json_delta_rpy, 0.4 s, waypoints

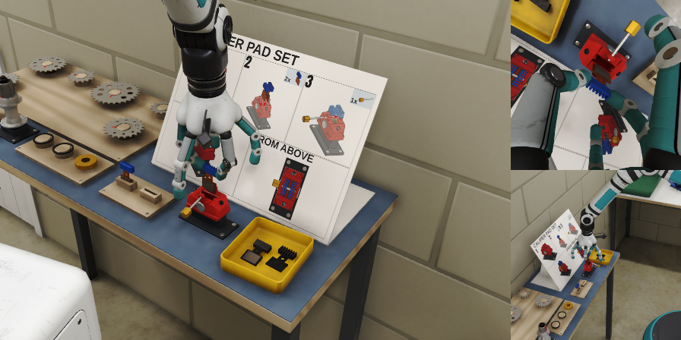R 682 47 116, 5 -2 -100, 54 84 1, 62, tips 0 -23 147, 82 -27 147, 12 18 145, -43 60 147, -71 -23 147. Base. Camera -46 -294 662, 77 28 -57, 36 -93 3

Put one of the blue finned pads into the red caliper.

{"arm": {"position": {"x": -0.5, "y": 0.9, "z": -0.6}, "rotation": {"roll": -1.9, "pitch": 0.8, "yaw": 1.2}, "grip": 0.30, "thumb": {"thumb_x": 0.0, "thumb_y": 3.0, "thumb_z": -1.2}, "index": {"index_x": 0.6, "index_y": -0.2, "index_z": -0.4}, "middle": {"middle_x": -1.9, "middle_y": -4.6, "middle_z": -2.3}, "ring": {"ring_x": 0.3, "ring_y": -0.7, "ring_z": 0.3}, "little": {"little_x": -0.2, "little_y": 0.0, "little_z": 0.0}}}
